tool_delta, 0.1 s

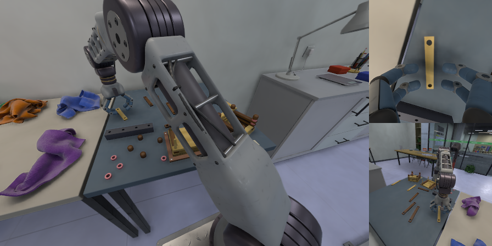R -327 350 531, 1 100 -1, 75 0 66, 41, tips 19 -28 131, 18 29 130, -18 28 130, -18 -28 130. Base. Head -20 39. Camera 375, 0 63 78, 100 0 0

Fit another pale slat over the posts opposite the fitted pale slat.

R506498502500501502500t500500500i500500500m500500500r500500500
